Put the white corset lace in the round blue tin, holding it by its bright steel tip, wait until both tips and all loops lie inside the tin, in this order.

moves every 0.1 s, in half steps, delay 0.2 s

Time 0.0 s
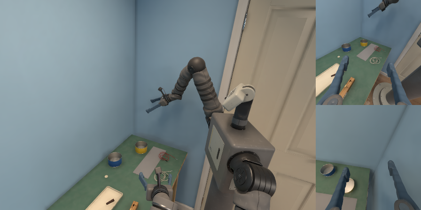C524 R490638555422555531521475595124e556540481 L506658396491540591599508506124e566688306

hold
R494504494505498501500e482510490
R484508489514492504500e453528472
R471514478523486507500e432544463
R461516469532482511460e425552467
R455520464539480514460
R453522463543478514460
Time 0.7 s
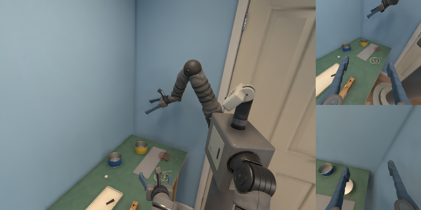C524 R486639553419550532517468593119e550543478 L506658396491540591599508506124e566688306

R452522461543478514460
R452524458544478516460
R452524454542478517476
R451526452542478517500
R452526450541478518500
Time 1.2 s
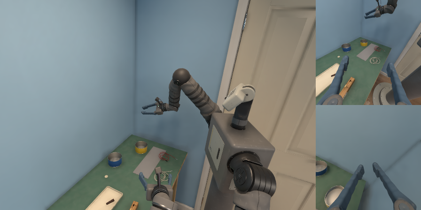C524 R476644544410532531507442581026e535555474 L506658396491540591599508506124e566688306

R452528447542478520500
R453530444540478521500e446576518
R453532444540478521500e441594495
R455534439541478522500e441612470
R457538435539478523500e443626455
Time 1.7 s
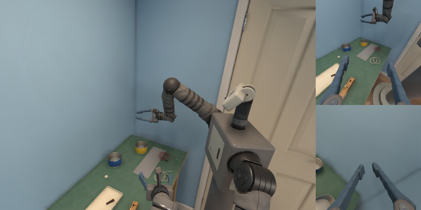C524 R466649533403512523505421561026e523569475 L506658396491540591599508506124e566688306

R460540428539478523500e452628454
R465542428538478524500e462624460
R467544429537478527500e470618473
R472546433537476527500e476612491
R474546441536476525500e482608497
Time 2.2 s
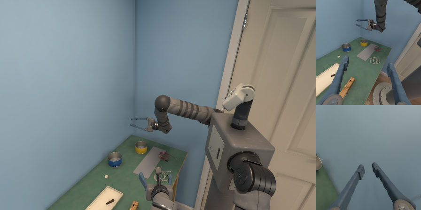C524 R458657520401491507511408537026e513593467 L506658396491540591599508506124e566688306

R473544451538476524500e487612494
R470540462537474523500e495618487
R467536471537472520500e501622486
R468532477538472517500e508622486
R469530479537470515500e514618489
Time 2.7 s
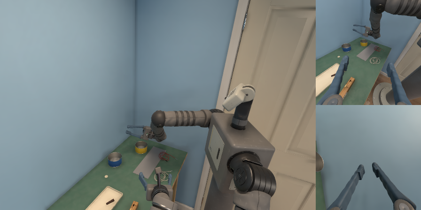C524 R451666509405474485523404515026e509617464 L506658396491540591599508506124e566688306

R472526480538470513500e519616493
R476522479537470511500e525616499
R482520478537470511500e533616501
R488518475536468509500e537616508
R495518473536468509500e542612517
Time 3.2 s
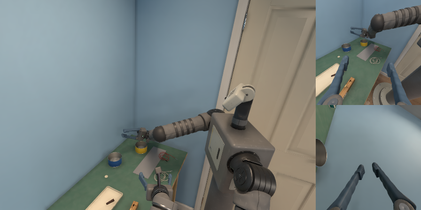C524 R445672504414473457532405495026e512642463 L506658396491540591599508506124e566688306

R502516471536468509500e545608525
R509516472534468510500e548604534
R511516471534468510500e551598544
R517516469533466509500e553590555
R518516468533466509500e551580563
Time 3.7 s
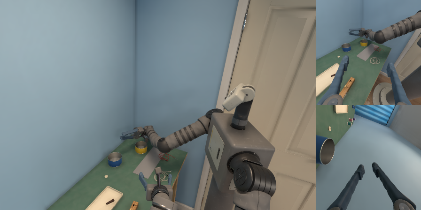C524 R445676499429483431542412479026e520666467 L506658396491540591599508506124e566688306

R524516470533464509500e552570572
R527516470533464509500e548560578
R531516470533464509500e546550582
R533516469533464509500e544538586
R536516470532464507500e540528588
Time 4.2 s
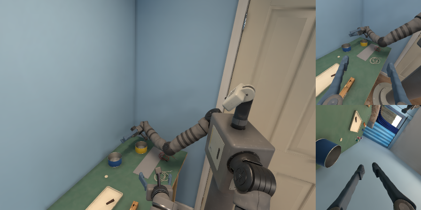C524 R449679492450499413553421470026e531683481 L506658396491540591599508506124e566688306

R537516471532462507500e535518591
R539514472530462508500e530508591
R539514472530462508500e526498591
R542516473530462508500e522490589
R545514474532462507500e518482587
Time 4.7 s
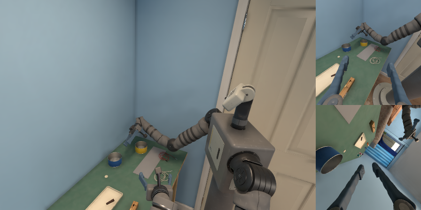C524 R456682486474519405566431468026e539688499 L506658396491540591599508506124e566688306

R546514475531462505500e514474582
R549514476531460505500e509466578
R549514476529460506500e504460574
R550514478529460506500e502456571
R551514477529460506500e499452566
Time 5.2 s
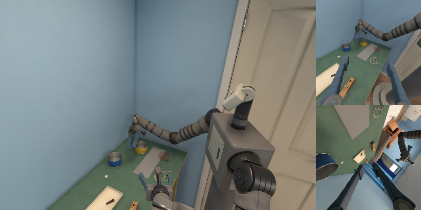C524 R466686480500540409576441474026e543685517 L506658396491540591599508506124e566688306

R554514477529460506500e495448559
R555514479529460506500e492446553
R557514478529460506500e489444548
R558514480529460506500e486440543
R561516478528458504500e483444533
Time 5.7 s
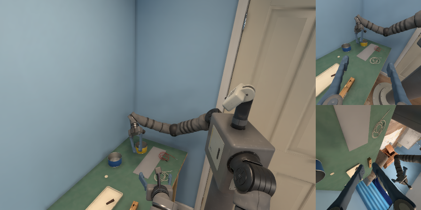C524 R477689475522559423585449485026e543675530 L506658396491540591599508506124e566688306

R563518481530458503500e480446526
R565518480529458502500e479446519
R566518482529458502500e477446516
R569520483527460503500e478450510
R572522485527458503500e478454506
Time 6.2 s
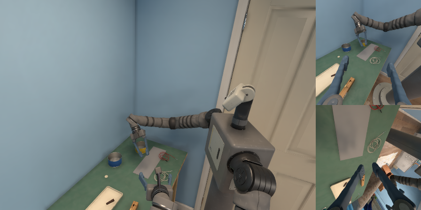C524 R490693470541574447588453501026e539664537 L506658396491540591599508506124e566688306

R575524486527458503500e477458500
R578526487528458500500e475458496
R579528488528458500500e473462490
R583530491527458498500e471462487
R585534494525458499500e471468482
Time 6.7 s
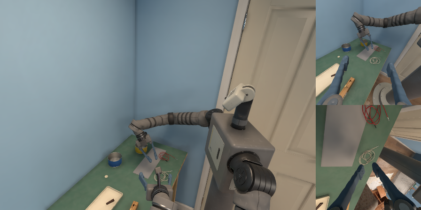C524 R506698467551583477586452518026e535654538 L506658396491540591599508506124e566688306

R586538500525458499500e472470480
R587544507525458499500e471478475
R584548513524458497500e473482474
R577550520522462498500e480494474
R562546522520468498500
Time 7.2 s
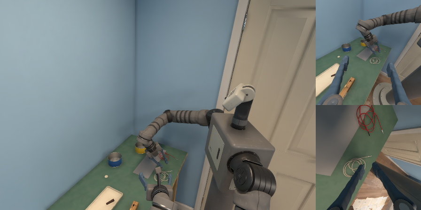C524 R524706467553584510578447534026e529647535 L506658396491540591599508506124e566688306

R550538522515476498500
R532526516511484498500
R518514508504490500500
R506506503
hold
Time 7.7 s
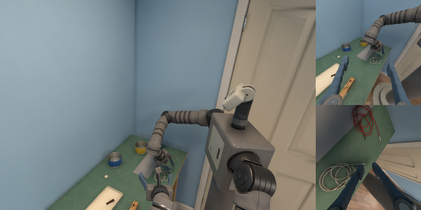C524 R535714471550581530570441542026e526648530 L506658396491540591599508506124e566688306

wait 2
R498502501
R496506505
R495510508
R493510509
R493510509
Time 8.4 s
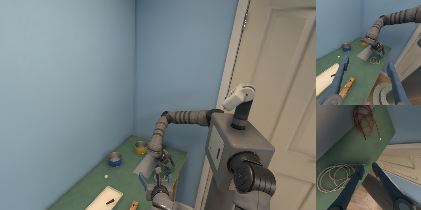C524 R536715471550581531569442543026e526648530 L506658396491540591599508506124e566688306

R492510507
R494510506
R496512505
R498512504
R501514502
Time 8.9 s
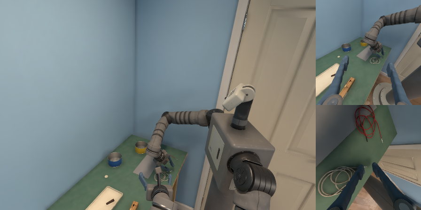C524 R534717473550581531569441543026e527649531 L506658396491540591599508506124e566688306

R500514500
R502514499
R500514500
R500512500
R500512500
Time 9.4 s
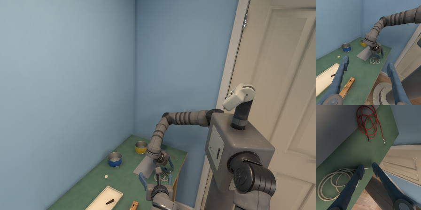C524 R534720473550581531569441543026e528651531 L506658396491540591599508506124e566688306

R500498500
hold
hold
hold
hold
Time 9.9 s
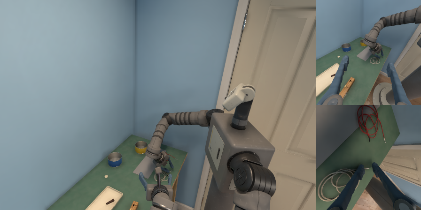C524 R534720473550581531569442543026e528652531 L506658396491540591599508506124e566688306

hold
R500504500
R503506501
R512506500
R526504501
R544504500
R556504500
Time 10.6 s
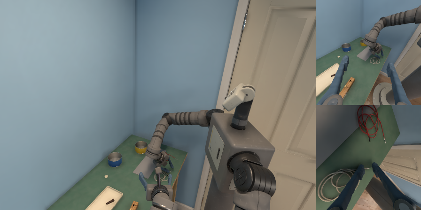C524 R534721473550581531569442543025e528652531 L506658396491540591599508506124e566688306

R563504500
R563504500
R558504500
R547504500e513516506
R535504500
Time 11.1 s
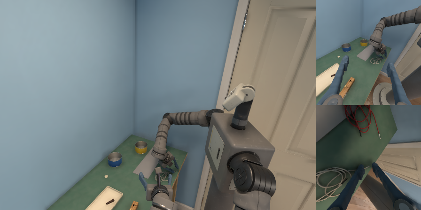C524 R544721473549582531569442543025e530653533 L506658396491540591599508506124e566688306

R523502500
R514500501
R507496500
R505490501498490501500
R504484500496480505500
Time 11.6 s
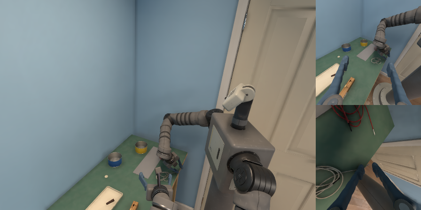C524 R551720472549582531569442543026e531654534 L506658396491540591599508506124e566688306

R506488499491470508500
R507498496490464511500
R510506497488460512500
R511510496488460512500
R511510496488460512500e508526493
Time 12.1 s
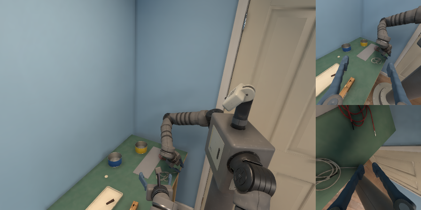C524 R552719472542584534564446555026e530653533 L506658396491540591599508506124e566688306

R511512496488460512500
R510512494488462512500
R510510494488464512500
R509508495490468511500
R509506495492474507500
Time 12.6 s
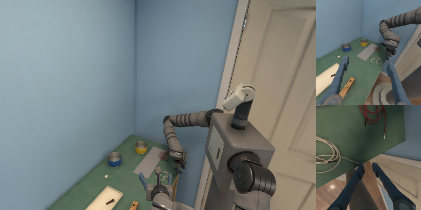C524 R554721471524590536549457576026e531658531 L506658396491540591599508506124e566688306

Re498502497
R502502499
hold
hold
hold
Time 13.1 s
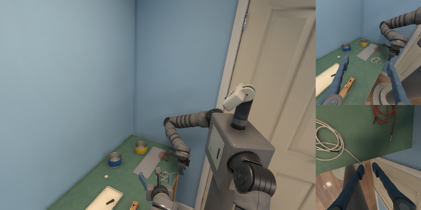C524 R556722471514593534538463585026e532660530 L506658396491540591599508506124e566688306

hold
hold
hold
hold
hold
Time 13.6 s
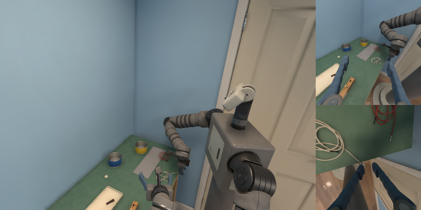C524 R556722471514593534538463585026e532660530 L506658396491540591599508506124e566688306

hold
hold
R495510491
R491520484
R488530484
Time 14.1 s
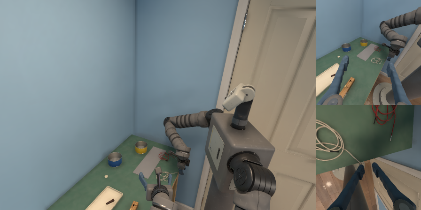C524 R556722471514593534538463585026e532660530 L506658396491540591599508506124e566688306

R489534490
R494532497
R497528502
hold
R499508503
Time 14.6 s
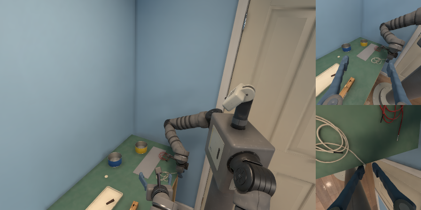C524 R554728468514593535538463585026e533664529 L506658396491540591599508506124e566688306

hold
R500500500499498503474
hold
R500500500500500500500
hold
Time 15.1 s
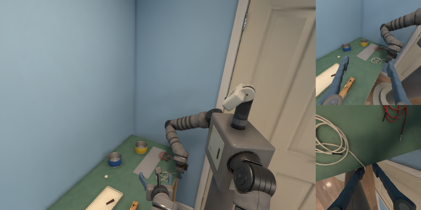C524 R554730469514593534538463585026e535666529 L506658396491540591599508506124e566688306

hold
R500500500500500500500
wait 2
R502474499
R499446498e468458493
R486416499501496502500e454430492
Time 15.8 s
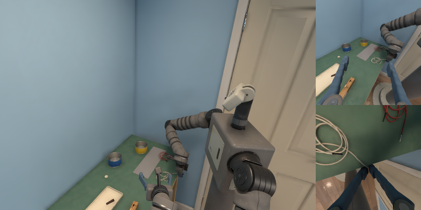C524 R554730469513593534538463585001e535666529 L506658396491540591599508506124e566688306

R469402502501492502500e448408494
R438402509500486504500e450388502
R410408513501480506500
R390418518502476508500e476392519
R384422520502476508500e487402522
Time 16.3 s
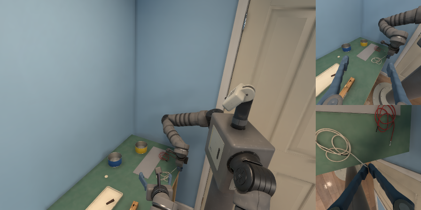C524 R549714469510593534535465587001e526652529 L506658396491540591599508506124e566688306

R381424519501476509500e494406522
R381422519501474509500e501414521
R381422519502474511500e505428520
R379422520502474511500e508432518
R381424519500474512500e509446516
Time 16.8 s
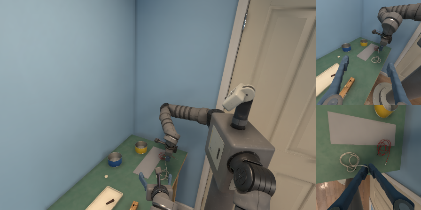C524 R526697473499594535521466591001e524631533 L506658396491540591599508506124e566688306

R380424517500474512500e509460516
R381424519500474512500e510468513
R381424519502476511500e507470508
R381424519502476511500
R380422517500474512500
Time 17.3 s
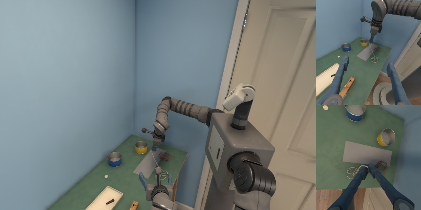C524 R500681477486593534506467594001e525620537 L506658396491540591599508506124e566688306

R381422519500474512500
R381424519500474512500
R383424518502474511500e491502489
R382424516503474512500e488502484
R382422516501474513500
